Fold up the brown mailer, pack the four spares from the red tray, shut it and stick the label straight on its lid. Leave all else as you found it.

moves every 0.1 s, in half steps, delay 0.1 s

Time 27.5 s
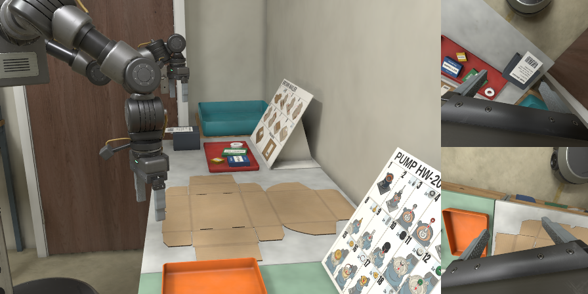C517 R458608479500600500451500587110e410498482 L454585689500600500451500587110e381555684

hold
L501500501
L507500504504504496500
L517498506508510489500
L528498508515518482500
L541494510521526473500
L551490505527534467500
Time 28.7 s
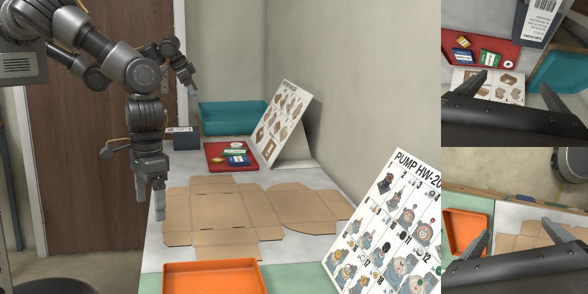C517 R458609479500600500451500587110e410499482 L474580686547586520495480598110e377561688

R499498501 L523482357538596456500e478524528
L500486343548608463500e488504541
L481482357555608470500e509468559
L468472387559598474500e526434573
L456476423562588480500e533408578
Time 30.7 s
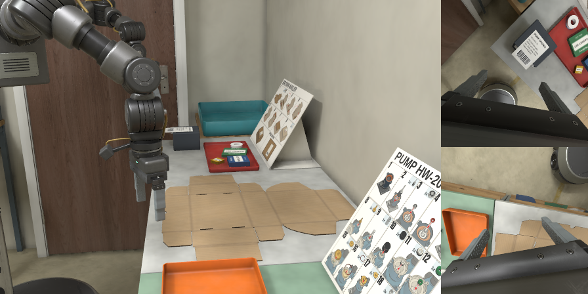C517 R457608479500600500451500587110e410499482 L427591698524596511563493422110e376499734

hold
hold
R505494541500472497482 L500500500500500500491
R510488583500446494463 L500500500500500500482
R512486602499434493500 L499500501
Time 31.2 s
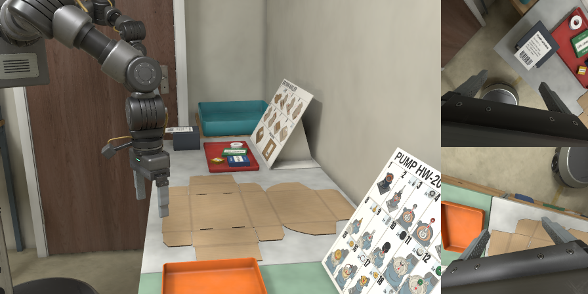C517 R458608484501600500440500580108e410498482 L426591700522597512563495422102e376498734

R513484603499432493460 L499500501500500500488
R513486603499432493469
R513486603499434493465 L500500500501500499491
R513486600499434493500
R513486600499434493478 L499500499500500500491
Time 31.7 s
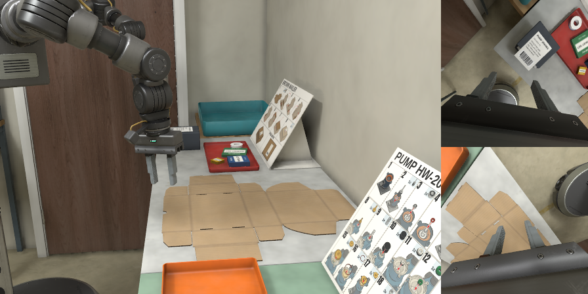C517 R462604512508600501405507530037e412501483 L426591700523596513563495422073e376498734

R513488600499434493500
R513488600497436494487 L499500501500500500490
R513486603497434494500
R515486602496434493491e544564544 L500500500500500500491
R513488603494434492500e551546551
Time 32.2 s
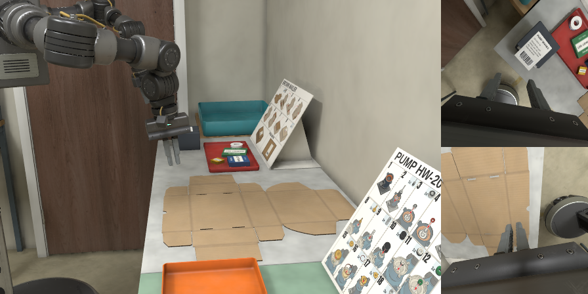C517 R466600538512599505406513470002e420517489 L426591700523597513563496422048e376498734

R513488603494436492500e556532558 L500500500500500500491
R515486602493436490500e560516565
R515484602491434492500e561498566 L501498501500502500491
R515486602490434490500e563488573
R515486602491436489500e557490576 L499498501500500500491
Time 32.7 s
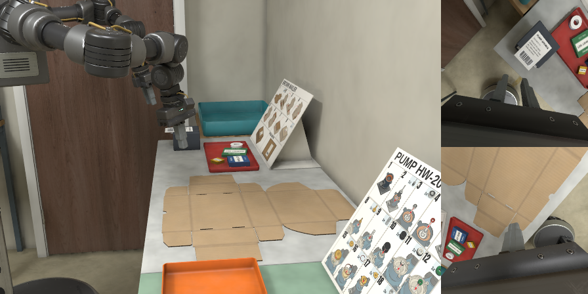C517 R470597565516598507442515420000e435524504 L426591700523597513562496422027e376498734

R516484603491436489500e553488577
R515486602490436490500e552474582 L499500499500500500491
R515486605490434490500e549462585
R515484602491436489500e542456586 L500500500500500500491
R515484602493436490500e535454585
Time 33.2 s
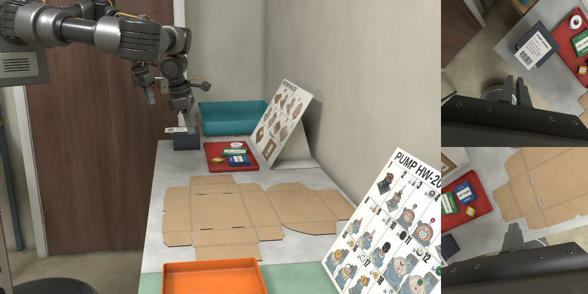C517 R475593593521597510499510401000e449518526 L426591700523597513562496422002e376498734

R515486596493440490500e529450585
R509490559496462493500e516466552
R502496521
hold
hold
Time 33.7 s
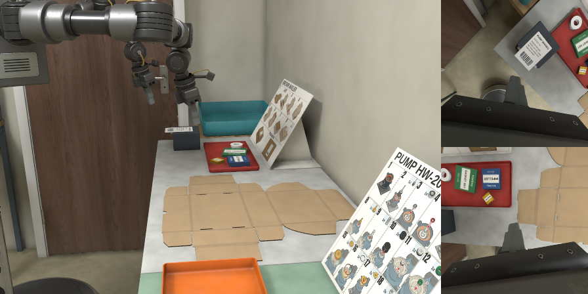C517 R477591609523597513534504406000e455508542 L426591700523597513563496422000e376498734

R500500497500500500500
hold
L499502504
hold
hold
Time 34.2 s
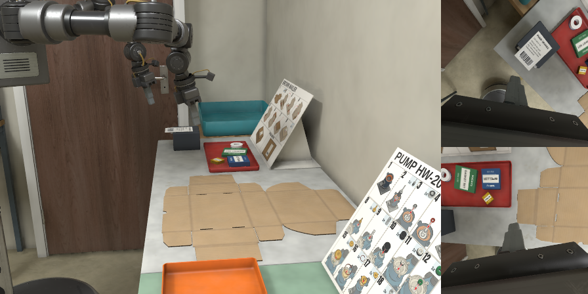C517 R477591609523597513534504406000e455509542 L426591700523597513562496422000e376498734

hold
B500500498
B500500493
B500500485
B500500476
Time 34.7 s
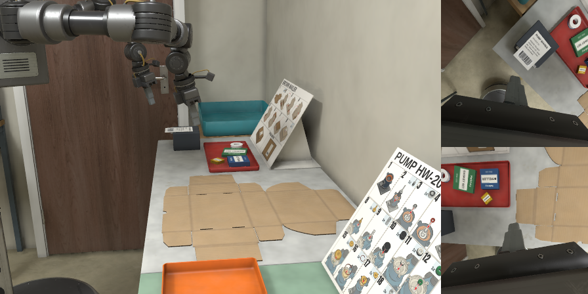C517 R477591607523597512532504405000e455509541 L427591699523597513561496421000e377498733

B500500468
L501498496 B500500461
R499500496 B500500455
B500500448
B500500442
